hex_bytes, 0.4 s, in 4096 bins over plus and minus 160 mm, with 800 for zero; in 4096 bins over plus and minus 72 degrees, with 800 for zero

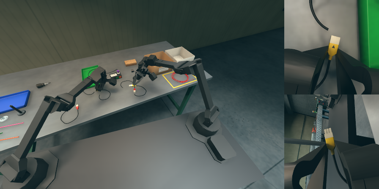R -47 493 502, -38 27 -88, -36 84 41, 13. L -335 640 599, -35 93 6, -6 -8 99, 14. Camera 653, 0 76 65, 100 0 0

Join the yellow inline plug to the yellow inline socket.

8F77D28447F78037F8F4D8C68026797CB7FD898F0D
